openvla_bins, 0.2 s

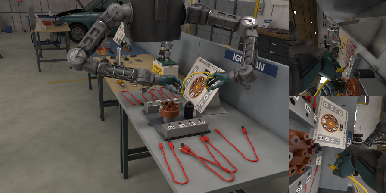R 195 -27 1337, 76 61 -22, 58 -48 66, 9, tips 16 31 125, 21 55 126, 5 55 126, -13 50 123. L 360 -50 1383, -78 58 23, 18 57 -80, 10, tips 15 -35 125, 20 -59 127, 4 -60 125, -13 -53 122. Base. Camera 1500, 2 -92 -39

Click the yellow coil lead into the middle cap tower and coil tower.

119 125 138 112 141 123 0 128 128 128 128 128 128 128 128 128 128 128 128 115 126 131 120 132 155 0 128 128 128 128 128 128 128 128 128 128 128 128 128 128 128
